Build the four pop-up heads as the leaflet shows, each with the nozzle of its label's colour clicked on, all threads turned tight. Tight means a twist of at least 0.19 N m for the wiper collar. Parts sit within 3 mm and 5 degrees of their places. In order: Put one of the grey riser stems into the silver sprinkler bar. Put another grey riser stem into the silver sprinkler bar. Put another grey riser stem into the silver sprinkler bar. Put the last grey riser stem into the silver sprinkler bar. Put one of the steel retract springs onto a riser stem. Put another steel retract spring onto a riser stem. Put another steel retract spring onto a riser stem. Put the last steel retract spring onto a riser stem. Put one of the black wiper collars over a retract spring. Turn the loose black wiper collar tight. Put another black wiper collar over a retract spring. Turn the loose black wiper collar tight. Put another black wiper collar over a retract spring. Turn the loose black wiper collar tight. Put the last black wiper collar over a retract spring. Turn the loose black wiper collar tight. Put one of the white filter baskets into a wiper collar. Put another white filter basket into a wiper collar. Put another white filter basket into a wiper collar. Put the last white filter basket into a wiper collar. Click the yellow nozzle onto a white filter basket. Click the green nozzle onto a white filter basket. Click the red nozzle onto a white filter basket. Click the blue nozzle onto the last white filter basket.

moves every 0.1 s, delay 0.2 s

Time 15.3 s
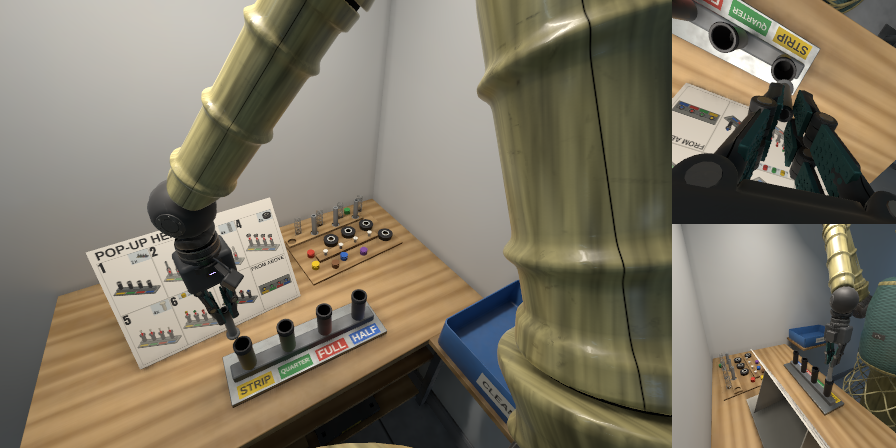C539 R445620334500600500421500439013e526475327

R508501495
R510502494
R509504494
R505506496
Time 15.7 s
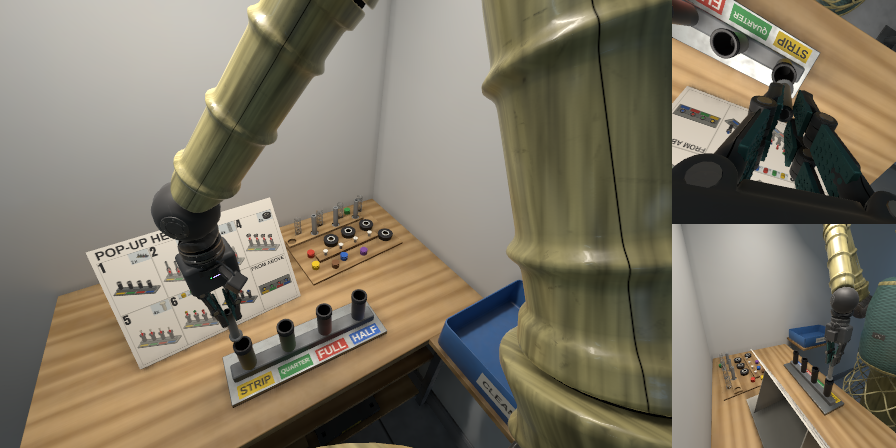C539 R447620333500600500421500439013e527474326

R502508498
R501508499
R500509500
R500514500
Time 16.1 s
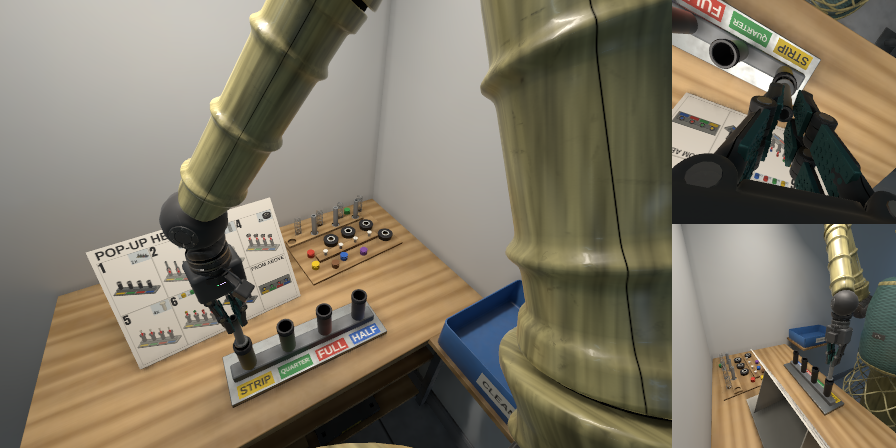C539 R449623331500600500421500439013e526474325

R500521499e484508505
R500533500e474513508
R500535501e470513506
R500529499e473511504
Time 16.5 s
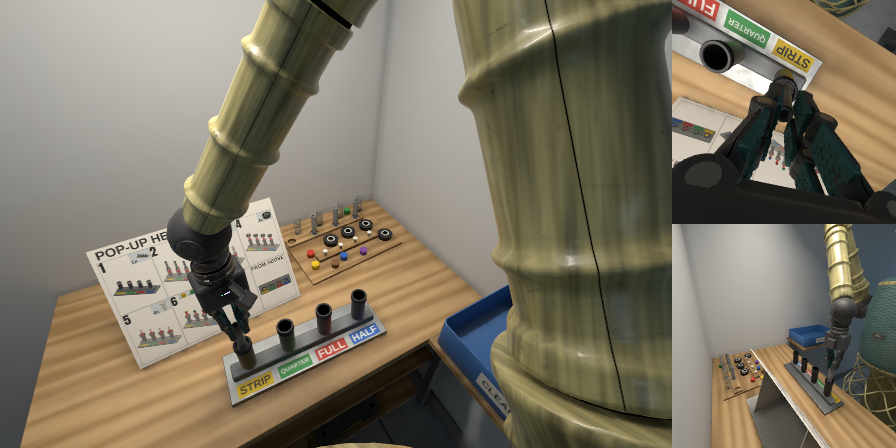C539 R449631331500600500421500439013e521476327

R500520499e480507501
R500511500e488504500
R500506500e494502500
hold
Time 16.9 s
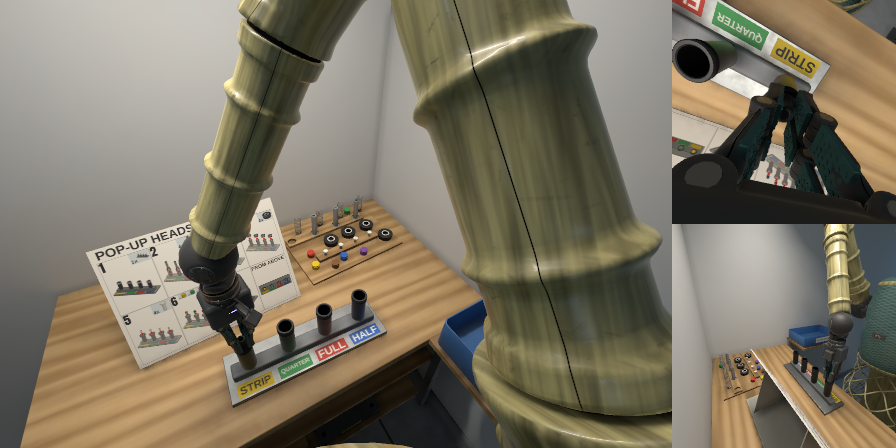C539 R449642331500600500421500439013e510481329

hold
R500500500500500500517
hold
hold
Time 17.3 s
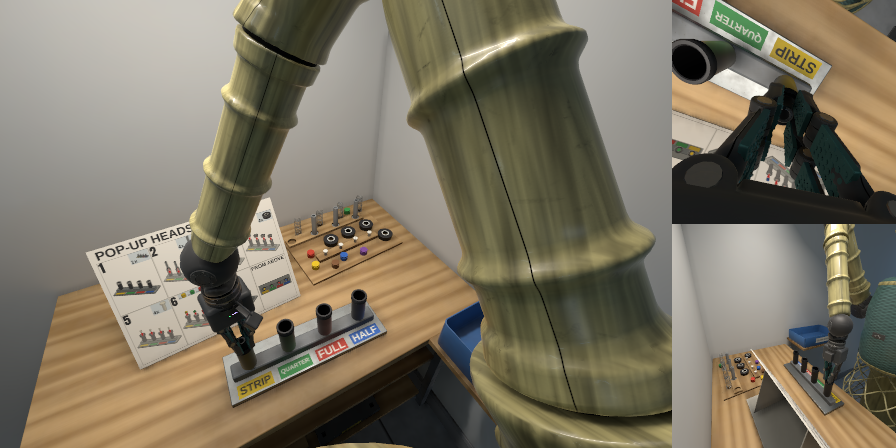C539 R449643331500600500421500439013e509481329

hold
R500498500
R500489500
R501476501
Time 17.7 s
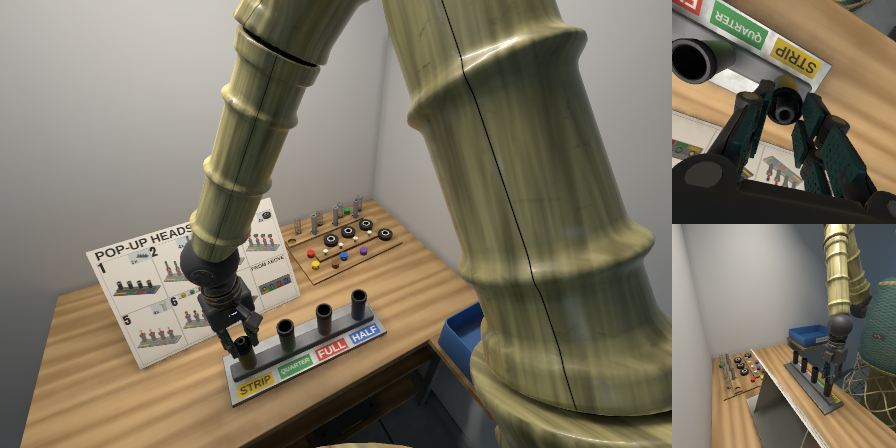C539 R449643331500600500421500439030e509482329

R503462509500501500500
R505454520500502500506e550488502
R509461538500504500500e551496510
R513473553500504500500e544505517
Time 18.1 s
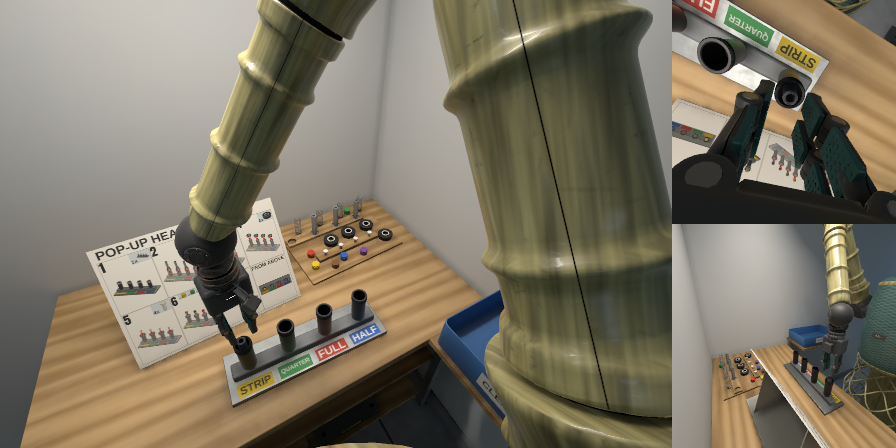C539 R450631334500600500420500439030e518477328

R514484562500505500500e536510521
R515489564500505500500e529513521
R516491563500505499500e524515520
R515491563501505499500e520515518
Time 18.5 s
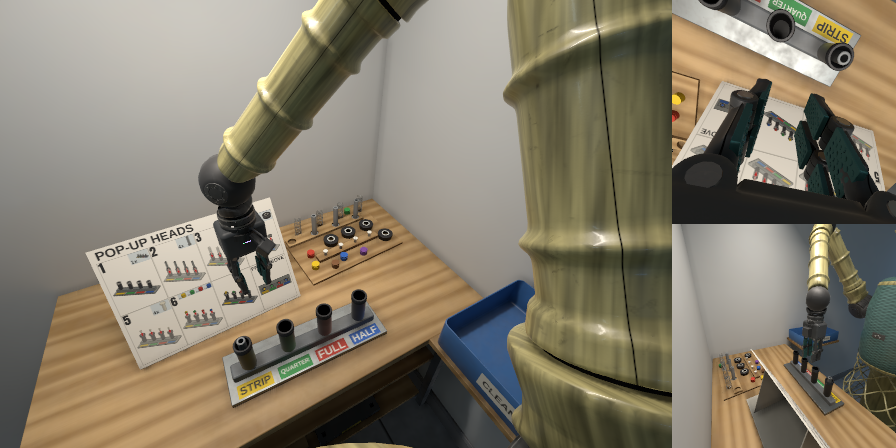C539 R455620356500600500417499445036e538478334

R515492564501506500500
R515492565501506500500
R516491565501506499500e511516517
R515491564501506499500e509518517
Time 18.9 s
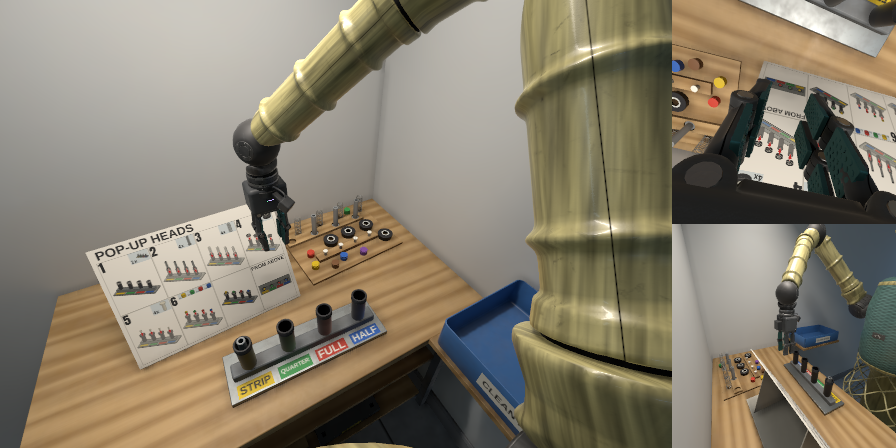C539 R462616384500600499412499452036e548485343

R515491564501506500500e506518517
R516492564501505500500e503519517
R515495564501505500500e500522519
R515502563501506499500e496526521
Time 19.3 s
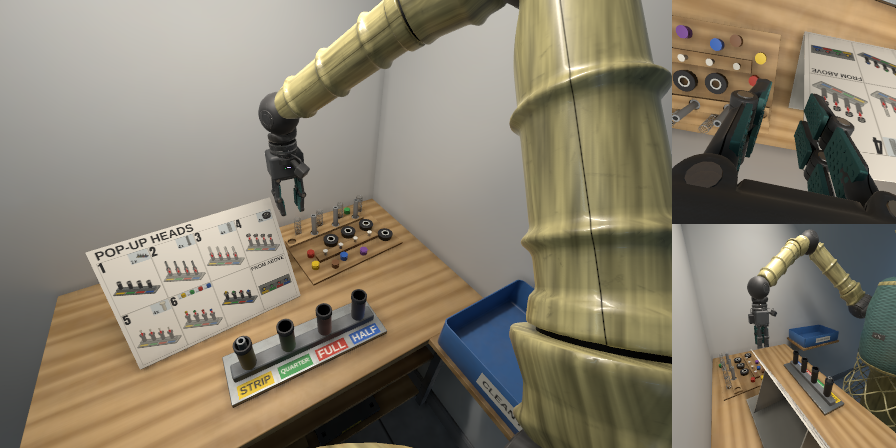C539 R469611412500600499409499460036e553493350

R514514561501506499500
R513527557501505500500
R510541547501504500500
R508552535502504500500e488539524
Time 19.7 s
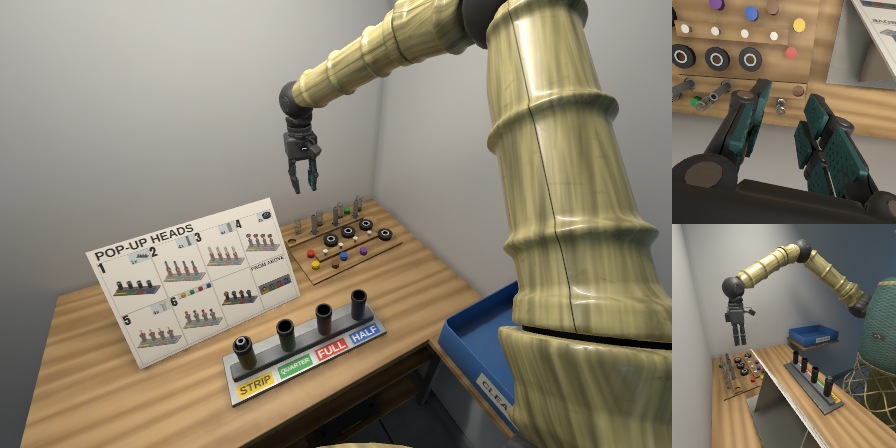C539 R475614439500600499406500467036e552504360

R504557521502504500500e489536520
R502555511501503500500e490531516
R500542504e491522511
R499527500e495513506
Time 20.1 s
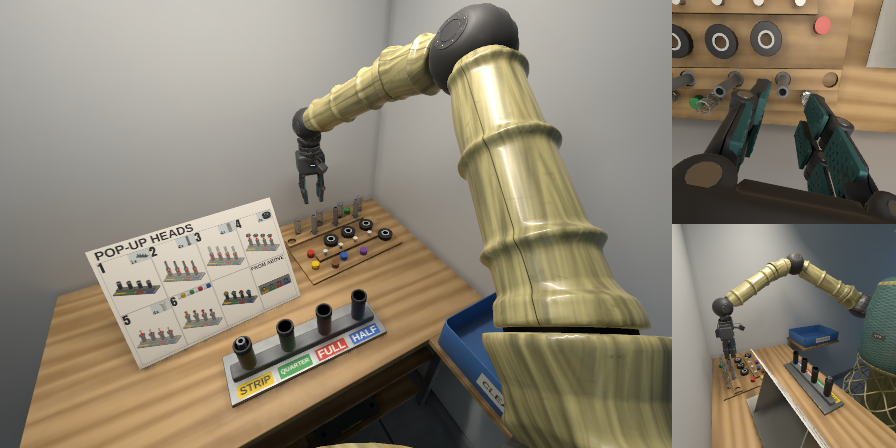C539 R478636452500600499404500473036e547521370

R499512499e498505502
R499503499501501500500e499501500
hold
hold
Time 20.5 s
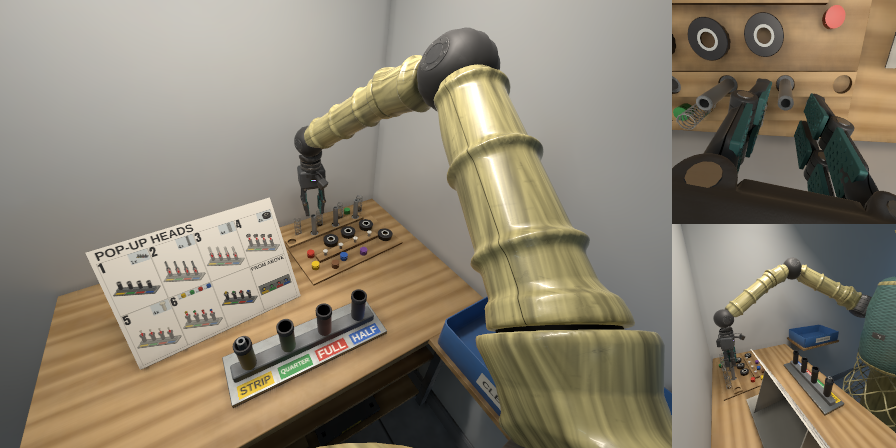C539 R479646453500600499404500474036e545528373

hold
hold
R499500499
hold
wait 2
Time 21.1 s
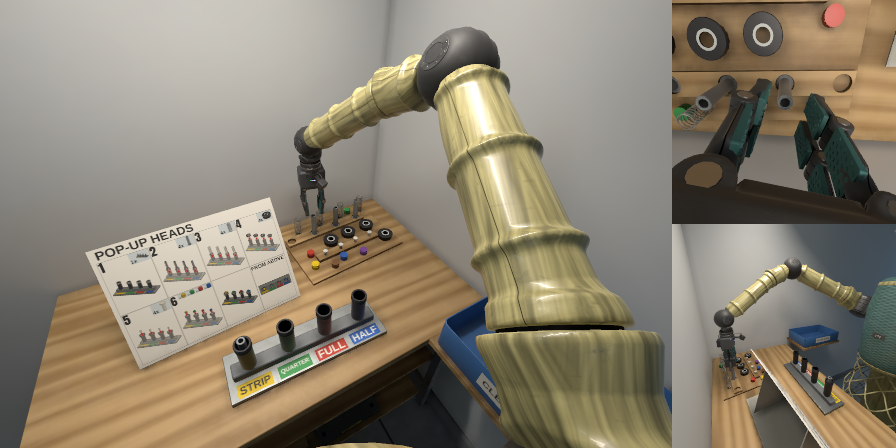C539 R478646453500600500403500474036e544528373

R500505499
R500511499
R499515499
R499514500
R500509500
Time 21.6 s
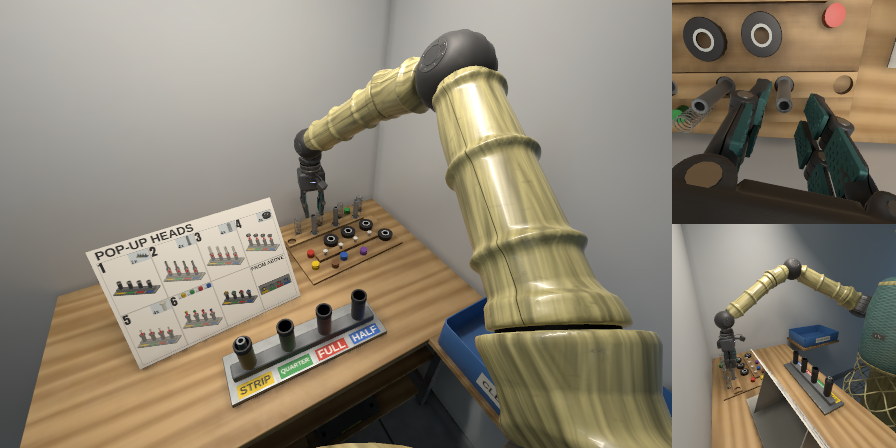C539 R478648453500600500403500474036e544529374

R500504500500500500470
hold
hold
hold
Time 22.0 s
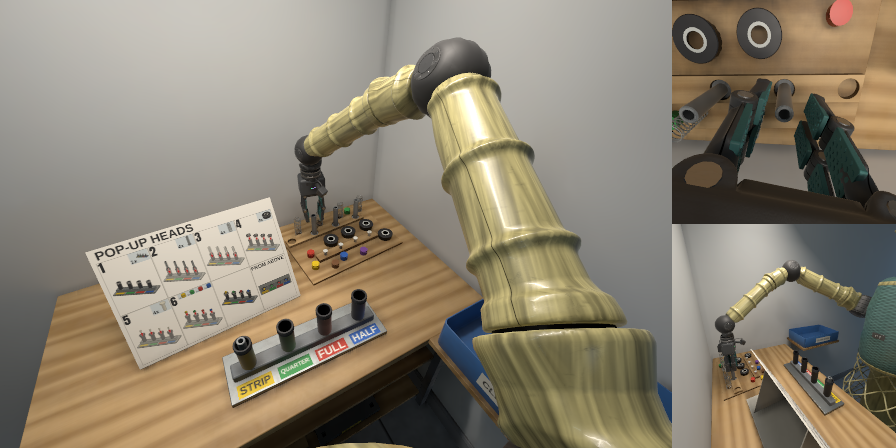C539 R478653453500600500403500474035e543531374

R500498499
R500488499
R499475498
R498460489500498500500e510474489
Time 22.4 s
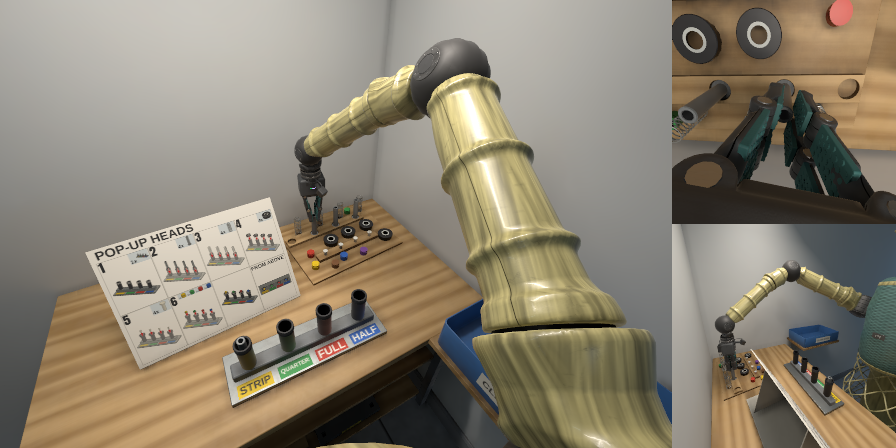C539 R478653453500600500403500474013e543531374

R498453476500496500500e515464483
R497461458500495500500e516460479
R496476442500495500500e515460477
R495485434499494499500e513462476
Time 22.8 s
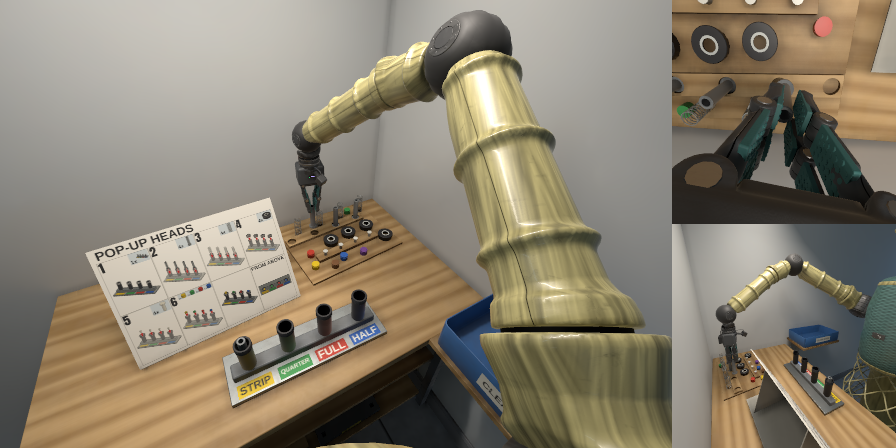C539 R478638448500600500404500472013e547520369

R494487433499493500500e510466476
R494488432499493500500e508468476
R494488432499493500500e507470475
R494487432499492500500e505472475
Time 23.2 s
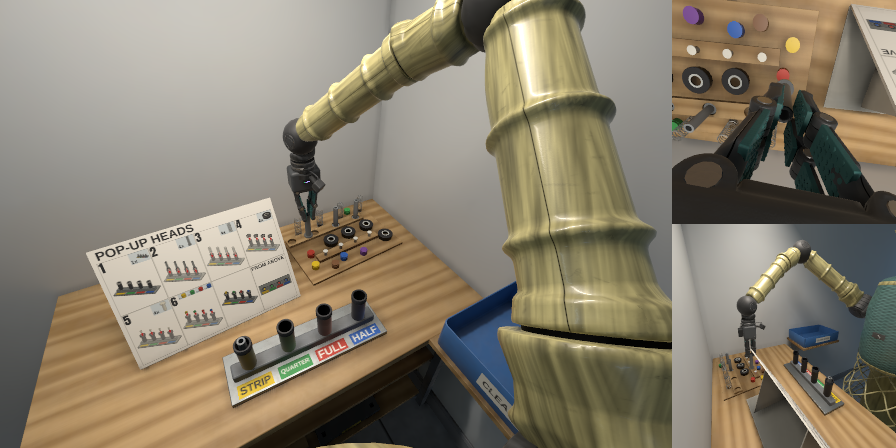C539 R476630421500600501407500463013e552503359

R494488432498492500500e504473475
R494488433498492500500e503474475
R494488433499493500500e501476475
R494488432499493500500e500476474
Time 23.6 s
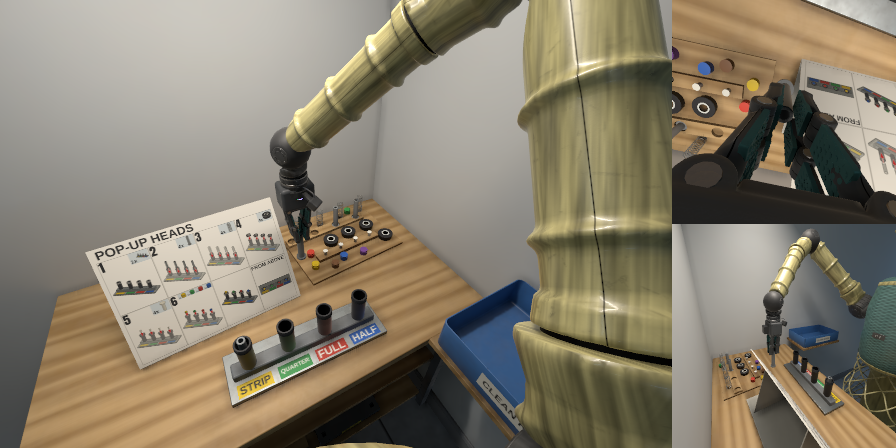C539 R474624392500600501412500453013e554490347

R494488433499493500500e499478474
R495489438499494500500e498481476
R495490445499495499500e497484478
R496495455499497500500e494488484
